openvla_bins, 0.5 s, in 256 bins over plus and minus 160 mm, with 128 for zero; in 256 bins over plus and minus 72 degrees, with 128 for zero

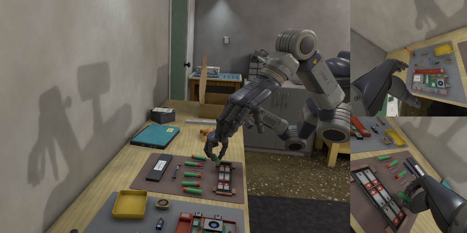R 167 165 1136, -2 95 31, -99 3 -15, 14, tips 15 33 124, 23 61 125, 6 61 125, -10 42 56, -22 41 51. L 158 38 673, -2 95 31, 94 -9 33, 96, tips 15 12 123, 21 -106 124, 4 -106 125, -13 -107 122, -28 -104 102. Base. Camera 572, 2 -95 -32

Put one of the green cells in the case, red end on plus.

148 135 135 128 159 139 1 128 128 128 128 128 128 128 128 128 128 128 128 128 128 128 128 128 128 128 128 128 255 128 128 128 128 128 128 128 128 128 128 128 128 128 128 128 128 128 128
